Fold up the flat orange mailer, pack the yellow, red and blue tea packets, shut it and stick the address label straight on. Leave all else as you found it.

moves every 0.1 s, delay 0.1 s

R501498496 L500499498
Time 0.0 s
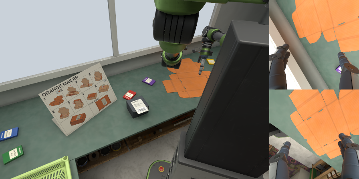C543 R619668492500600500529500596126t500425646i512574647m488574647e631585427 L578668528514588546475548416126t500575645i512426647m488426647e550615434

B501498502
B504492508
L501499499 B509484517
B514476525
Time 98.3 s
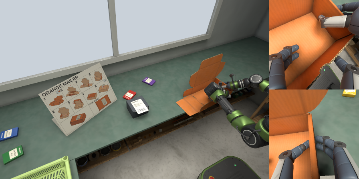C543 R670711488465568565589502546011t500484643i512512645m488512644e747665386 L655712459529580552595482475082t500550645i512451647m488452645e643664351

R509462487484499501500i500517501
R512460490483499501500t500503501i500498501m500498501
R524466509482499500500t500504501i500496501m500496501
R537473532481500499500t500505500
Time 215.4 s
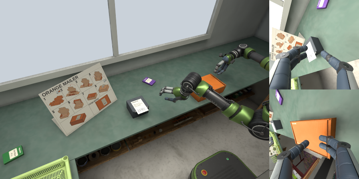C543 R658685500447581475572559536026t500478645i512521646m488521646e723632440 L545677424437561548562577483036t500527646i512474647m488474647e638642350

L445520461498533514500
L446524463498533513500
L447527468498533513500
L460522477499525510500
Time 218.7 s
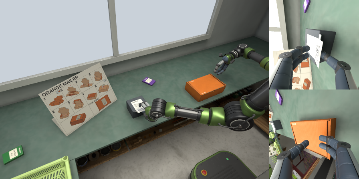C543 R658685501447581475572559536026t500478645i512521646m488521646e723632440 L514696417462550578522586455023t500520646i512481647m488480647e613639358

L501493499t500495500i500506500m500505500
L501495499t500495500i500506500m500505500
Lt500495500i500506500m500505500
L502499498t500495500i500506500m500505500
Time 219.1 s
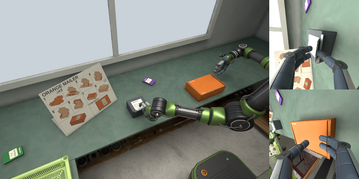C543 R658685501447581475572559536026t500478645i512521646m488521646e723632440 L514694417462550578522586455011t500514646i512488647m488485647e614639358

L502501498t500495500i500506500m500505500
L502502497t500495500i500505500m500505500
L502502497t500495500m500506500
L502502497i500502499m500506500
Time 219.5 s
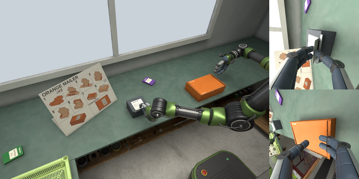C543 R658685501447581475572559536026t500478645i512521646m488521646e723632440 L514695416462550578522586455000t500509646i512493648m488491647e614639358

L501502498t500489494i500511495m500508496
L501503498t500479487i500519490m500516491
Lt500471479i500526485m500522486
L501501498t500472481i500525486m500521488
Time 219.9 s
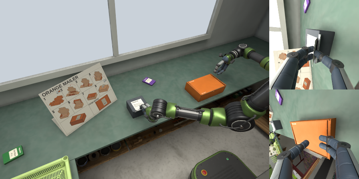C543 R658685501447581475572559536026t500478645i512521646m488521646e723632440 L515696416462550578522586455000t500507645i512494647m488494646e614639358

Lt500473482
Lt500474483
hold
hold
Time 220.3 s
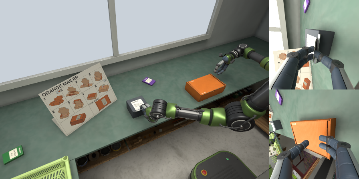C543 R658685501447581475572559536026t500478645i512521646m488521646e723632440 L515696416462550578522586455000t500506644i512495646m488495646e614639358

L502489497
L503478495
L503469494
L504466494
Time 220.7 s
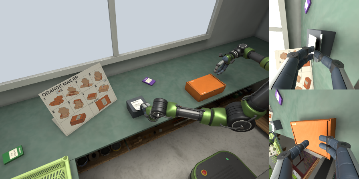C543 R658685501447581475572559536026t500478645i512521646m488521646e723632440 L515692415462550578522586455000t500506644i512495646m488495646e615640358

L503465494
L503465495
L503466495
L503468495
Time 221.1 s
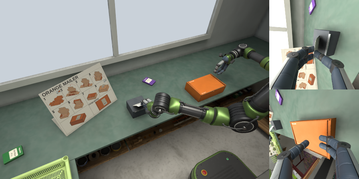C543 R658685501447581475572559536026t500478645i512521646m488521646e723632440 L516681413462550578522586455000t500506644i512495646m488495646e617640357

L503477496
hold
hold
L501498499
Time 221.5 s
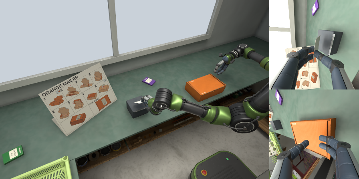C543 R658685501447581475572559536026t500478645i512521646m488521646e723632440 L516674412462550578522586455000t500506644i512495646m488495646e617640357

hold
hold
L521494510499500500500
L541490520498500500500
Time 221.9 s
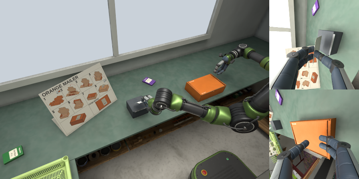C543 R658685501447581475572559536026t500478645i512521646m488521646e723632440 L516674412462550578522586455000t500506644i512495646m488495646e617640357

L558487529497500499500
L563487532
L564488533498500499500
L563489534497500498500
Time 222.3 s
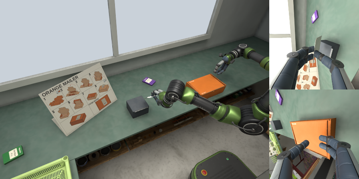C543 R658685501447581475572559536026t500478645i512521646m488521646e723632440 L534670421462553576523585452000t500506644i512495646m488495646e628641355

L562490535
L562491535497501498500
L562492536497501498500t500475484i500525486m500521488
L562492537497501498500
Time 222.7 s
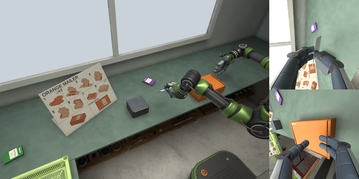C543 R658685501447581475572559536026t500478645i512521646m488521646e723632440 L554668433463557574525582449000t500506644i512495646m488495646e637642351

L562493537497501498500
L561494538497501498500
L561495538497501498500
L560495539497500498500
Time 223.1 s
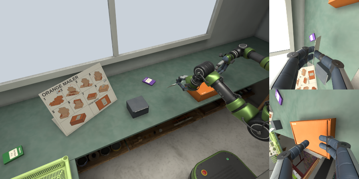C543 R658685501447581475572559536026t500478645i512521646m488521646e723632440 L574666446464560571526580446000t500506644i512495646m488495645e638642348

L561496539497500498500
L561497540497501498500
L561497540497501498500
L560498540497501498500
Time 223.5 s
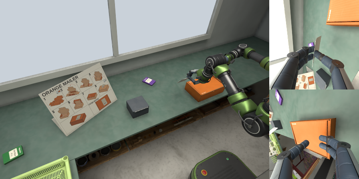C543 R658685501447581475572559536026t500478645i512521646m488521646e723632440 L594665459465564569528577443000t500506644i512495646m488495645e635642352

L560499540497501498500
L560500540496501497500
L560502540496501497500
L560504540496500497500
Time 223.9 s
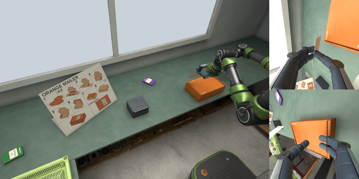C543 R658685501447581475572559536026t500478645i512521646m488521646e723632440 L614665473467567566529574440000t500506644i512495646m488495645e634641363

L559509538497500498500
L556513534497500498500
L540518522498501498500
L523520509
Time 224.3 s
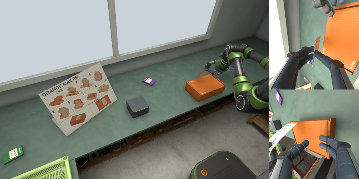C543 R658685501447581475572559536026t500478645i512521646m488521646e723632440 L632668486468570563531571437000t500506644i512495646m488495645e637639377

L510521498
L506520491
L505518487
L506516484
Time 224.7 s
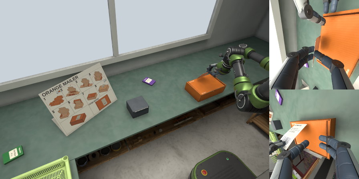C543 R658685501447581475572559536026t500478645i512521646m488521646e723632440 L637675486469571563531570436000t500506644i512495646m488495645e638638378

L507515483
L508515482
L508515483
L507516484
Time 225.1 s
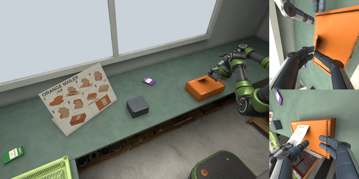C543 R658685501447581475572559536026t500478645i512521646m488521646e723632440 L639680481469571563531570436000t500506644i512495646m488495646e638639373

L506517485
L506519486
L505520488
L504521490
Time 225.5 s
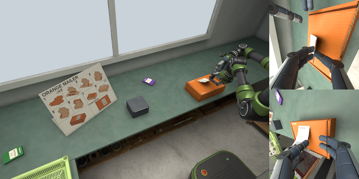C543 R658685501447581475572559536026t500478645i512521646m488521646e723632440 L642686476469571563531570436000t500506644i512495646m488495646e638640368

L503522492
L502521494
L501516496
hold
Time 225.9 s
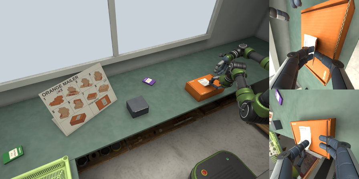C543 R658685501447581475572559536026t500478645i512521646m488521646e723632440 L643693474469571563531570436000t500506644i512495646m488495646e637641365

hold
Lt500476485i500525485
hold
hold
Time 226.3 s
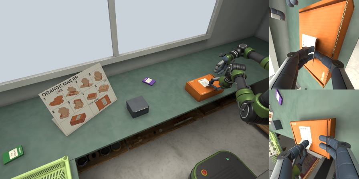C543 R658685501447581475572559536026t500478645i512521646m488521646e723632440 L643695474469571563531571436000t500506644i512495646m488495645e637641365

R488502491500500498500
R475505483501500496500
R465508477502500495500
R461508475503500495500
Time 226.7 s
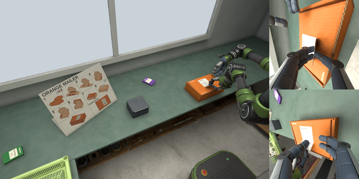C543 R654686498449582475574557536026t500478645i512521646m488521646e722633438 L643695474469571563531571436000t500506644i512495646m488495645e637641365

R461508475503500495500
R461508474503500495500
R462509474503501495500
R463509475503501495500
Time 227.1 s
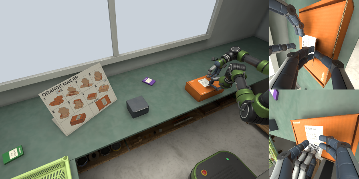C543 R641689490454586477577551538026t500478645i512521646m488521646e719634434 L643695474469571563531571436000t500506644i512495646m488495645e637641365

R474511482
R486514489501500498500
R496516494
R500516497
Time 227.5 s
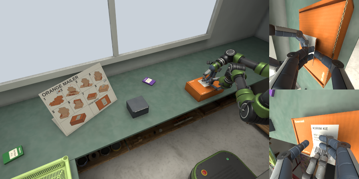C543 R633694484458588479579547538026t500478645i512521646m488521646e716635431 L643695474469571563531571436000t500506644i512495646m488495645e637641365

R501511498
hold
Ri500503502
Ri500505503m500504502
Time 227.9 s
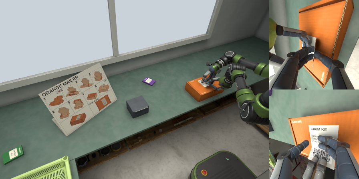C543 R633696484458588480579547539023t500478645i512518645m488518645e715634431 L643695474469571563531571436000t500506644i512495646m488495645e637641365

hold
Ri500507503m500505502
Rm500506503
Ri500508503m500507503
Ri500509503 Lt500487494i500514494m500511495
Ri500509503m500508502 L500498500t500499500i500501500m500501500
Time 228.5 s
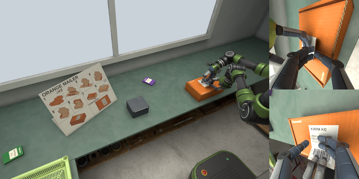C543 R633696484458588480579547539023t500478645i512518645m488518646e715634431 L643695474469571563531571436000t500506644i512495646m488495645e637641365

Ri500510503m500508502 L499497501t500502500i500499500m500499500
Ri500511503 L499497503t500502500i500497500m500497500
Rm500509503 L499496503t500499499i500500499m500500499
Ri500512504 L499496503t500500499i500499500m500499500
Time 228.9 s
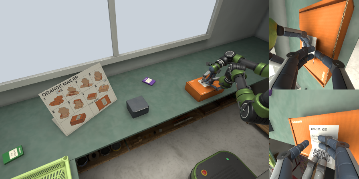C543 R633696484458588480579547539024t500478645i512518646m488519646e715634431 L642694474469571563531570436000t500508645i512494647m488493646e637641365

Rm500509503 L499496501t500509500i500490500m500492500
Ri500512504m500510503 L500496499t500512500i500489500m500490501
Ri500513503 L502497496t500511501i500491500
L503497494t500509500i500495500m500494500
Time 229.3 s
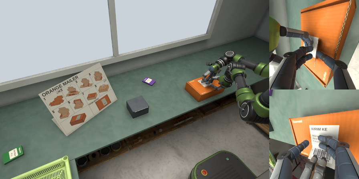C543 R633696484458588480579547539024t500478645i512519646m488520646e715634431 L642693475469571563531570436012t500516645i512487646m488487646e637641366

Ri500513503m500510503 L503497493t500507500i500496500m500496500
Ri500514503 L504496492
R500499499500500500500m500511502 L500499499500500500500i500497500m500497500
Ri500514503
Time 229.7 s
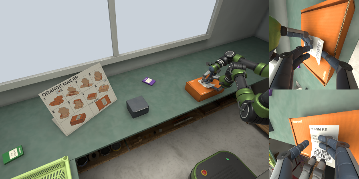C543 R633696484458588480579547539025t500478645i512519646m488520646e715634431 L642693474469571564531571437028t500526646i512481646m488481646e637641365

Ri500514503m500511502 Lt500499499
hold
Rm500507502 Lt500498500
Rm500506502 Lt500498500
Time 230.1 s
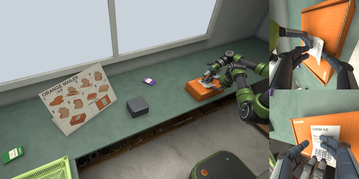C543 R633695484458588480579547539029t500478645i512523647m488524647e715635431 L642693474469571564531571437030t500526645i512479647m488479646e637641365

Ri500510502 Lt500497500
Rm500505501 L500500500t500502500i500504500m500503500
Ri500509502m500504501 L499501502t500498500i500503500m500502500
R502502499i500508502 L498503504t500488496i500510497m500509497
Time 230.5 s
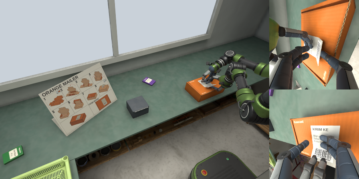C543 R633695484457588480579547539029t500478645i512523647m488524648e715634431 L642693474469571563531571436027t500524645i512480647m488480646e637641365

R503497498m500503501 Lt500477491i500516493m500516494
R504493497i500507502 Lt500474487i500520490m500520491
R503498497m500501500 Lt500483491i500514494m500514494
R503506496499499500500i500504500m500498499 L501498499500500500500t500489496i500510497m500510497
